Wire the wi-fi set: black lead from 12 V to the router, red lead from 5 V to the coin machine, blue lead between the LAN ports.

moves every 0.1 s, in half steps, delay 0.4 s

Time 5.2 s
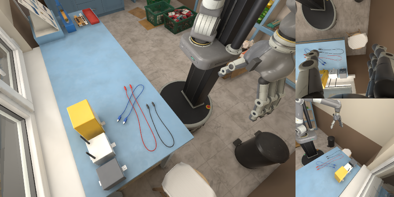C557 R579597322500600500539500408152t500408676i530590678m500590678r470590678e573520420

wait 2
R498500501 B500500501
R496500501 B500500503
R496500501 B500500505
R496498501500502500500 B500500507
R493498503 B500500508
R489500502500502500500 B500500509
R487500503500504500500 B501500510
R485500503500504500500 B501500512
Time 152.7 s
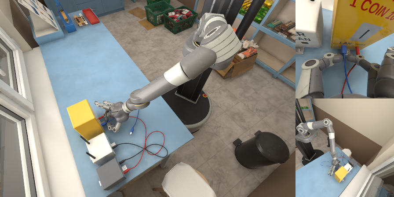C557 R442693336428568486458473586012t500481658i530622659m500517660r470624658e562577355

R519486506i500503497m500501500
R540472511500494500500
R560464518503476495500
R569468522507458487500t500504500i500502498m500495500e475396564
R560480518510446484500t500505500e442398583
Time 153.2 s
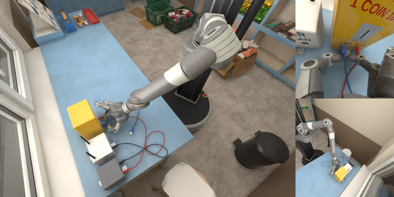C557 R442692336428568486458473586015t500479658i530623659m500518660r470624657e563576356

R547492511512442482500t500505500m500495500e416414596
R536496506512446484500t500501499m500497498
R529496507511450486500t500504498i500500499m500492496r500495504
R529496507513452489500t500500499i500503497m500498499r500500501
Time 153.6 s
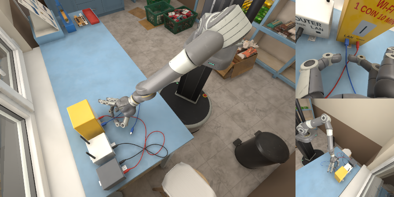C557 R455686340436573474438472574012t500481658i530622660m500516661r470624657e560557367

R525498506512456491500t500503499i500501499m500494498r500496504
R523498505512460493500t500500501i500505496m500503502r500503498
R521498505514458493500e479492530
R524498503515450495500m500504502e501502496
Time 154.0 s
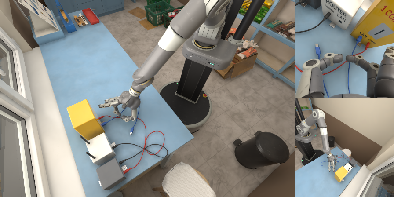C557 R464685341457581460413474541002t500485657i530619662m500510658r470622659e546546384

R526500502519444496500i500504496e508508481
R522500501521442497500e507512477
R516500500520440501500i500503497
R513500495519440504500i500504496
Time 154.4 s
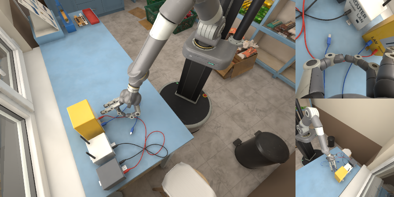C557 R469684342474587458404475508002t500485657i530622660m500511659r470624657e542544390

R514500493521440507500
R512500493519442508500
R512500493516442510500
R514502493515440514500i500505496
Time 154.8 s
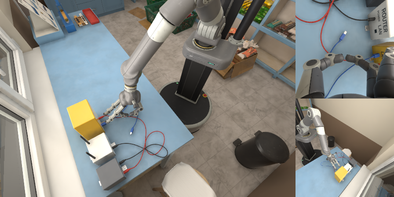C557 R475684342492593463411477462004t500485658i530621660m500512660r470625657e543546386

R514500493515440516500
R514498493512442517500i500503497
R512500493508442518500e515494499
R512502493506442518500e509492504
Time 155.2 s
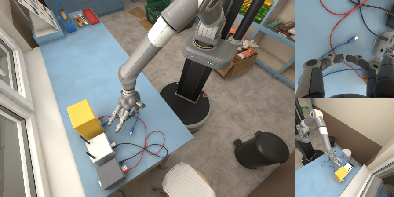C557 R478685341499597474439479424004t500485658i530622660m500512660r470625657e546548381

R508504492506442520500e505492505
R503508486501442521500
R498512483499442520500
R492512482497440520500
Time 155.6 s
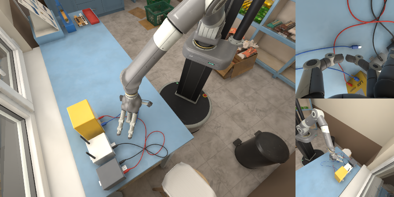C557 R481685339496598481483480403004t500485658i530625656m500512660r470625657e549548380

R490514481496440519500
R490514481492442519500
R490516481488442518500e435502553
R488516481486440515500e419510566
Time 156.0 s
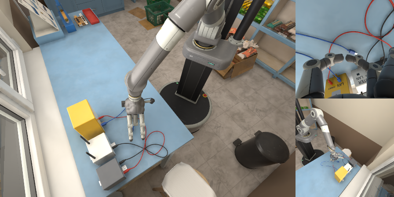C557 R481687336490597479530483406004t500485658i530625656m500512660r470625657e547547382

R488514481487442513500e419516567
R491510484485452511500e431520560
R495508487488464507500e445520551
R496506491491476504500e460518538
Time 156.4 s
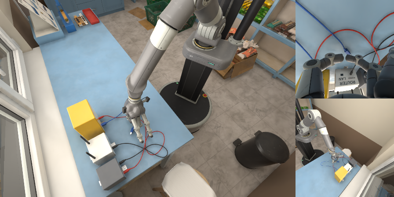C557 R479690332489594468570485431004t500485658i530625656m500512660r470625657e534548392

R495504495494486501500
R499500498496494501500
R500500500498498500500
hold
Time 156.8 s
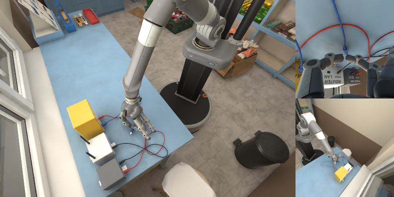C557 R477692328494590457590486459004t500485658i530625656m500512660r470625657e522552402

R500500500500500500500
R500502500500498500500
R500506500500490500500
R498512500500484500500
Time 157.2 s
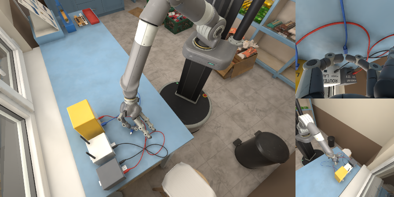C557 R477693328496589455592486464004t500485658i530625656m500512660r470625657e520553403

R498512500500486500500
R498510500500490500500
R500510500500494502500
R501512502
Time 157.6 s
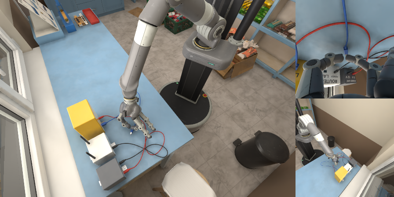C557 R476694328498589455594486468004t500485658i530625656m500512660r470625657e519555403

hold
R500504502m500501501
hold
hold
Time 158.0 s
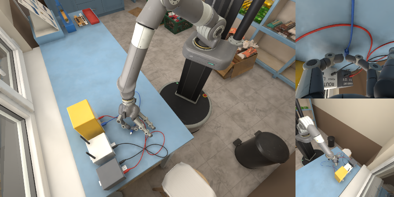C557 R476696327501589455596486475004t500485658i530625656m500512660r470625657e517557404

hold
R504502499m500502502
R509502498
R513502497
R513504497m500503503
R513504497
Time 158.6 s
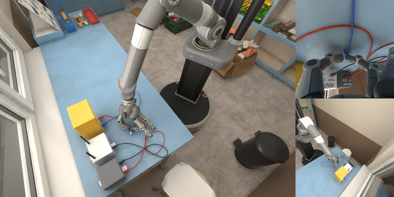C557 R477697328501589455596487475003t500485658i530625656m500511659r470625657e517557404

R513504497
R513504497
R513504497500500502500m500501501
R515504497t500500501m500499499
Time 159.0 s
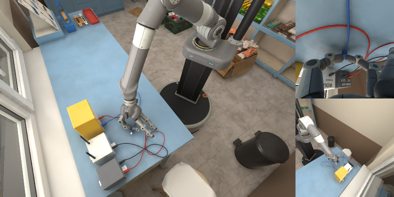C557 R479696327500589455596487475004t500485658i530625656m500512659r470625657e518556403

R513504497t500500502
Rm500498498
Rt500499502
R504504499t500502502m500495500
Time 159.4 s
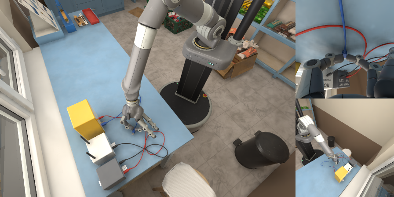C557 R482696326499589454596488475005t500486657i530625656m500514662r470625657e519555403

Rt500503501m500495500
Rt500503501m500495500
Rt500503501
Rt500500499i500498502m500497498r500499501
Rt500501499i500493506m500494497r500495504
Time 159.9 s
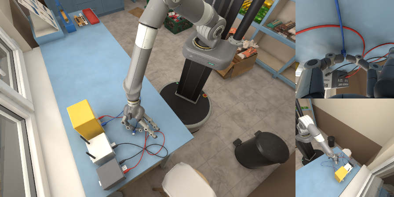C557 R482696326499589454596488475001t500487657i530625656m500511660r470625657e519555403

R502504500t500501499i500493506r500492507
Ri500492506r500492507
Rt500501500i500492506m500497498r500492506
Ri500492506r500496503
Rt500500501i500493505
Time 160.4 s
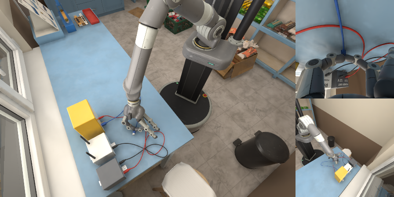C557 R482696326499589454596488475000t500489657i530622660m500508660r470622660e519555403

Rm500498498r500499501
Rt500501500i500498501m500497498r500499501
R500502500501500502500i500497502
R500500502t500501500i500497502r500501499
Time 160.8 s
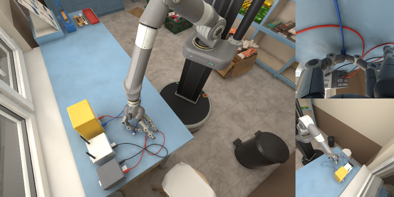C557 R482696326499589454596488475000t500489657i530612667m500508660r470614666e519555403

R496500501501500502500t500499500i500498501m500498499
R491500502i500501499r500502498
R494502501t500501500m500497499r500504497
R498504501t500501500i500502499
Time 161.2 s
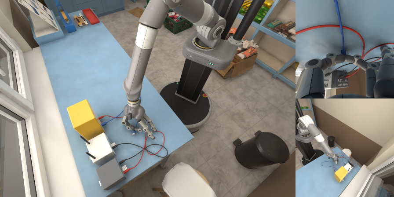C557 R482696326499589455596489475000t500489657i530608670m500508660r470613667e519555403

R498504501499500498500t500500501i500505497m500499499r500509493
R498504501499500496500t500496501i500511492m500504500r500509493
R498504501t500494501i500514489m500507500r500509492
R498504501i500512491r500505496
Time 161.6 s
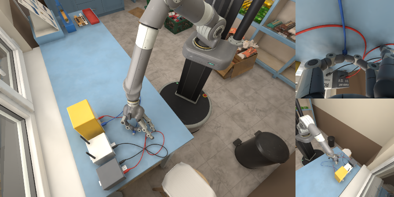C557 R481697326498589455596490475000t500488657i530608669m500508660r470612668e519555402

R498504501t500494502m500506501r500505496
R496504501t500494502m500504501
R496502499499500498500t500498501m500502501
R498502500
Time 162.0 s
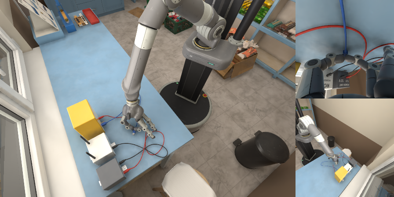C557 R481697327500589455596488475002t500486656i530620661m500512659r470621660e519555403

Rt500501500r500502498
R498502500500500498500
R498504500498500491500m500501502
R498504501495500485500
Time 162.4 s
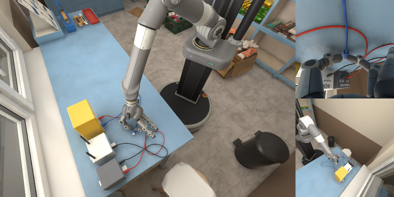C557 R480697327500589454596487475011t500481658i530625657m500516659r470623658e518556403

R498502501496502483500m500501502e476520517
R500504500496500483500
R502502499
R504500499
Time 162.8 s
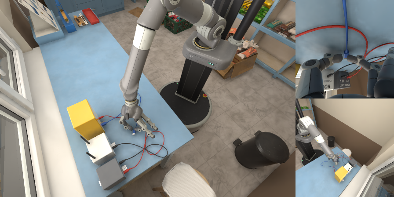C557 R480697327505588454595482475010t500482658i530625657m500516659r470623659e516558404

R509500498
R509500498
R509500498
R509500498
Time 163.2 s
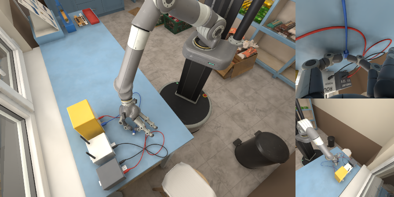C557 R480697327513587452593473476010t500482658i530625657m500516660r470623659e513560406

R507502497501500502500
R505502497501500506500m500499499
R504502499
hold
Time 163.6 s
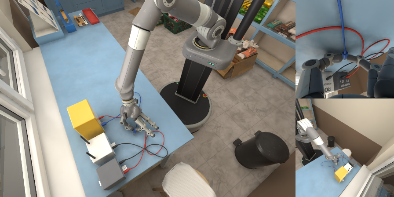C557 R482697326513587452593473476011t500482658i530625657m500516661r470623659e514560406

R500500500
Rt500504500m500496500r500502498
Rt500505500m500495500
Rm500495500
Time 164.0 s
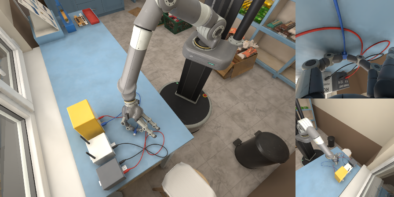C557 R483698326510587452594475475010t500482658i530625657m500516660r470623659e514559406

Rt500500499i500499501m500497498r500501498
R500502498501500502500t500500498i500496503m500496496r500499501
R502502499503500505500i500495505r500498502
R506504499502500509500t500501499i500494505m500497498r500498501
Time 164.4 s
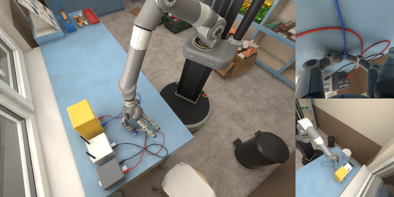C557 R483697326510587452594475476008t500484658i530625657m500515662r470622659e515559406

R506504499502500511500i500493506r500498502
R506504499502500509500
R509504498503502507500i500497502r500495503
R509506498503500507500i500501499r500497502
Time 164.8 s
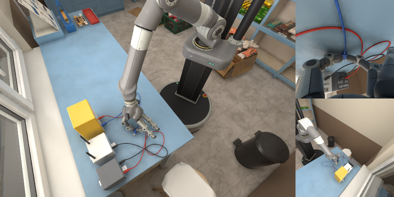C557 R483698326508588453594478475008t500483658i530621661m500514660r470619662e516558404

R507506497
Ri500504497r500496502
hold
hold
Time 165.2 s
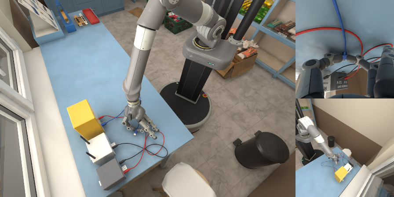C557 R484698326502589454596485475008t500483658i530614666m500514659r470615665e518556403

R502490500t500505497m500493497r500500501
R500472500500502500500t500510495i500501499m500486493r500499501
R490458498500510502500t500514492i500498501m500480488r500494504
R483456494501520502500i500496503r500493504
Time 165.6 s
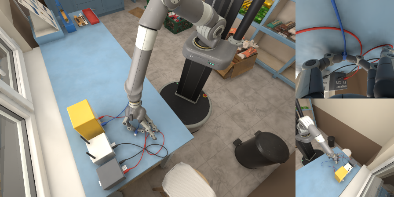C557 R485698325501589454596486475008t500482658i530615665m500514659r470610667e518556403

R475468492503534503500i500496502m500479488r500492505
R467482490505544505500i500499501m500479487r500492504
R463492490505546505500i500499500r500493504
R462496487505548503500i500501499r500495503
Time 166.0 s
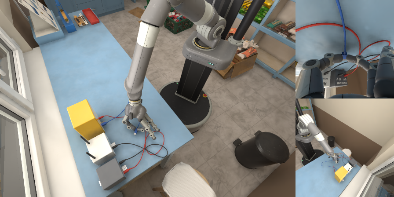C557 R483692325498589454595487470008t500483658i530612668m500514660r470607670e524550402

R460500487507546504500t500514491r500495502e563514422
R458500484507544506500e564524418
R453504481505536505500e555538420
R451508474503526503500e539550431
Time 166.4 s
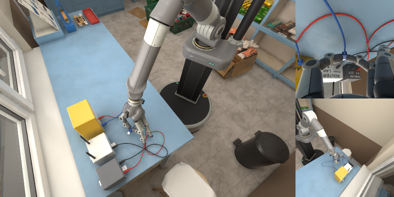C557 R476688323482590461580490441007t500483658i530606672m500514660r470599675e535549390

R456514476503516503500e518548451
R466514480501508502500
R474510488
R481506492
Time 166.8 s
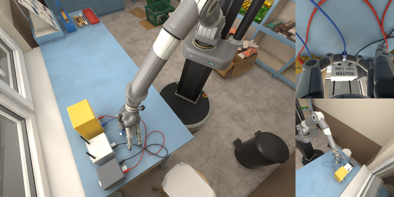C557 R466689320470591471560494420007t500483658i530603673m500514660r470594676e545556375

R491502496
hold
hold
hold
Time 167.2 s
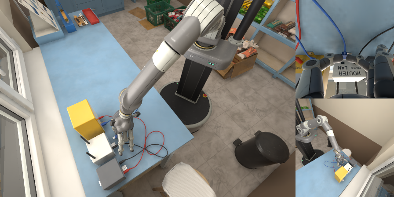C557 R459691316468591474555495417007t500483658i530603674m500514660r470594676e545562370

R495500497
R489498495498502500500
R487496495496502499500
R487496495496502501500
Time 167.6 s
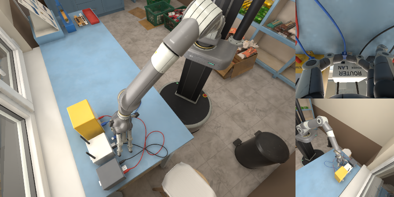C557 R458691315468591473555495417007t500483658i530603674m500514660r470594676e545563370

R489498495
R493500494
R493500494
R493498496
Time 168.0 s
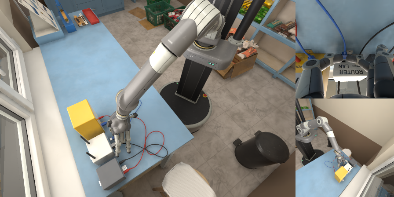C557 R455691314467590472554494416007t500483658i530603674m500514660r470594676e543563371

R495498497
hold
hold
R495498497
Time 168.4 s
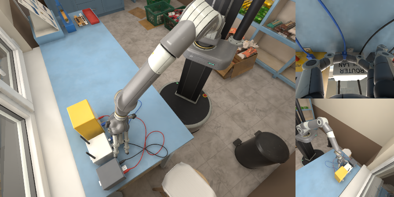C557 R454691313467590472554494416007t500483658i530603674m500514660r470594676e542565370

R491500494
R488500491
R488498491
hold
hold
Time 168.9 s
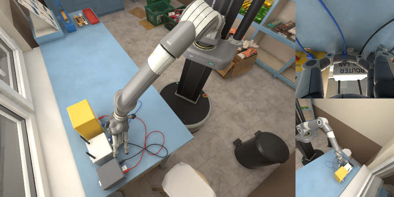C557 R454691313467590472554494416007t500483658i530603674m500514660r470595676e542565370

R489498493
hold
R487498493
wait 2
R497500497500502500500
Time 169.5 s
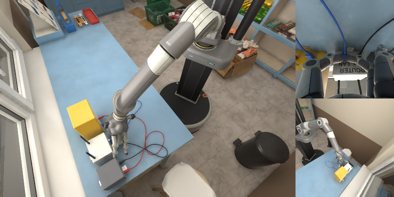C557 R453691313467590472555494417007t500483658i530603674m500514660r470596675e542566370

R502500500500500500500t500511494i500504498m500483491
R504500501t500504498i500502499m500494497r500499500
Rt500499500i500499500m500501500r500501500
Rt500498500i500498501m500502500r500501500
Rt500496500m500504500
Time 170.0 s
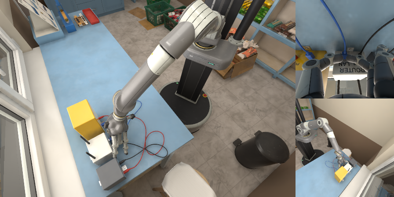C557 R453691313467590472555494417007t500483658i530603673m500514660r470596675e542565370

Rt500495500m500505500r500499500
Ri500504498m500504500r500504498
Ri500512492r500515491
Ri500513491r500520488
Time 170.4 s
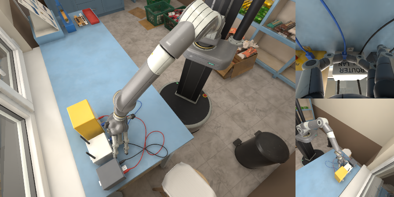C557 R453691313467590472555494417010t500482658i530603673m500515660r470597675e542565370

R500500500i500514490r500521487
R505500497r500516490
R515500499r500516490
R524502503498498500500
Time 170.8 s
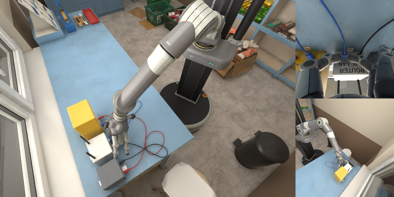C557 R453691313467590472555494417018t500478658i530612668m500519661r470602672e542565370

R525504506490498498500r500516488
R522504503482498498500m500500499r500519486
R512502503482498498500i500503497r500514488
R501502502482500498500i500505496r500505496
